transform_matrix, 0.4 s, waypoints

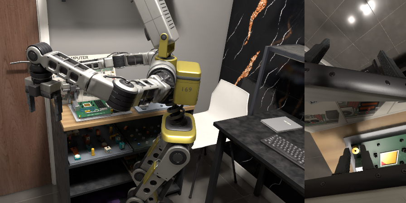R 586 -267 45, -1 0 -100, -85 -53 1, 23. L 432 444 332, 0 0 -100, -92 38 0, 110. Base. Camera 37 1290 798, 4 -91 -41, -99 -7 7
right matrix: 0.531 -0.848 -0.005 0.586 -0.848 -0.531 -0.002 -0.267 -0.001 0.006 -1.000 0.045; gripper: 0.023
left matrix: -0.381 -0.925 -0.001 0.432 -0.925 0.381 0.000 0.444 0.001 0.001 -1.000 0.332; gripper: 0.110
base: 0.000 0.000 0.000

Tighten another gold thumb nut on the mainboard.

right matrix: 0.993 -0.120 -0.002 0.587 -0.120 -0.993 -0.003 -0.268 -0.002 0.004 -1.000 0.044
